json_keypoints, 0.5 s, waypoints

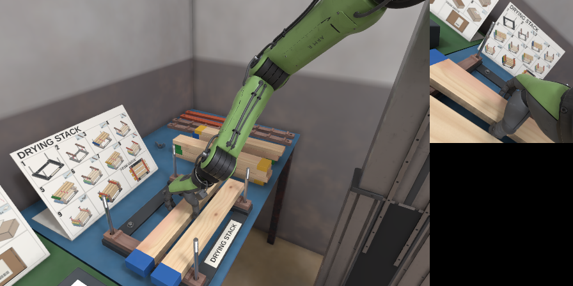R 184 -530 64, -4 0 -100, 6 -100 0, 66, tips 15 6 125, 24 87 125, 6 88 126, -10 41 63. Base. Camera 619 -176 609, -75 -44 -50, -52 86 3
{"arm": {"points": [187.9, -529.4, 183.8, 181.0, -486.8, 63.8, 186.2, -573.2, 64.0], "thumb": [15.4, 6.0, 124.5], "index": [24.2, 87.1, 125.3], "middle": [6.3, 87.8, 125.6], "ring": [-9.8, 40.6, 63.2]}, "base": [0.0, 0.0, 0.000]}

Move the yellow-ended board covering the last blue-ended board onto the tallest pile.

{"arm": {"points": [188.1, -526.9, 202.3, 181.8, -487.2, 81.2, 187.0, -573.6, 83.5], "thumb": [14.4, 6.0, 124.5], "index": [24.1, 87.1, 125.3], "middle": [6.3, 88.7, 125.7], "ring": [-9.8, 40.4, 66.1]}, "base": [-0.1, 0.0, 0.000]}
